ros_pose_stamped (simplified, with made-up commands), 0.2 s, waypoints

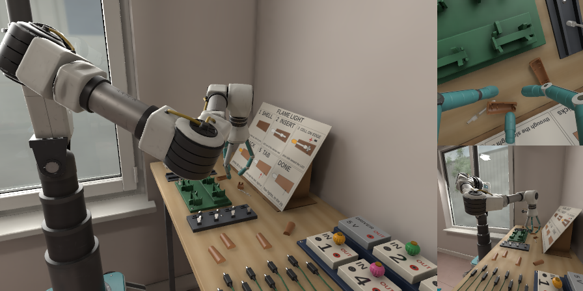R 555 -56 62, 4 25 -97, 75 63 19, 37, tips 0 -25 200, 21 12 199, -21 12 199. Base. Camera 169 -924 492, 34 88 -33, 93 -36 0
pose: {position: {x: 0.5548, y: -0.0563, z: 0.0622}, orientation: {x: -0.413, y: -0.902, z: -0.123, w: 0.033}}
gripper: {position: 0.0369}
thumb: {thumb_x: 0.0000, thumb_y: -0.0251, thumb_z: 0.1996}
index: {index_x: 0.0214, index_y: 0.0124, index_z: 0.1994}
middle: {middle_x: -0.0215, middle_y: 0.0124, middle_z: 0.1994}
base: {forward: 0.0000, left: 0.0000, turn_left: 0.000}

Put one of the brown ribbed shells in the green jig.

pose: {position: {x: 0.5739, y: -0.0608, z: 0.0534}, orientation: {x: -0.589, y: -0.793, z: -0.139, w: 0.068}}
gripper: {position: 0.0373}
thumb: {thumb_x: 0.0000, thumb_y: -0.0250, thumb_z: 0.1998}
index: {index_x: 0.0218, index_y: 0.0127, index_z: 0.1998}
middle: {middle_x: -0.0218, middle_y: 0.0128, middle_z: 0.1998}
base: {forward: 0.0000, left: -0.0001, turn_left: 0.000}
